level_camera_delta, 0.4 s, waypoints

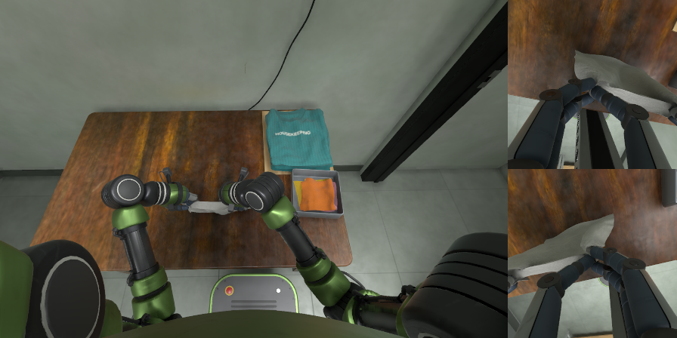R -60 702 274, -7 98 18, 97 10 -21, 0, tips 0 -7 146, 12 6 147, -12 4 147. L -218 703 275, 7 98 18, 97 -11 21, 0, tips 0 7 145, 12 -5 147, -12 -4 147. Base. Head 0 60. Camera 939, 0 87 50, 100 0 0

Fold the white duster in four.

R500455500t500513494i500490496m500490496 L500454500t500488494i500509496m500510495 B500500500 E501500
